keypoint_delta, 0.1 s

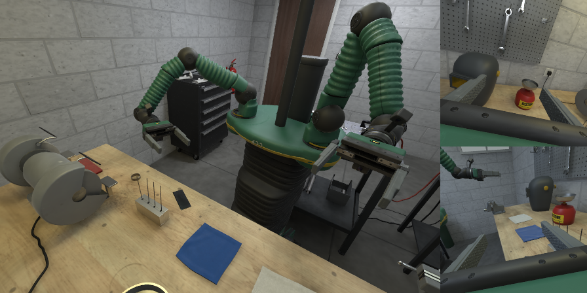R -152 388 640, 66 15 -74, -73 -10 -68, 110. L 258 242 294, -72 15 -68, -69 -1 72, 110. Base. Camera 579, 3 51 86, 100 -5 0

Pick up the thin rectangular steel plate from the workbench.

R500500500499501500499501500 L499500499501501501501501501 B504481547
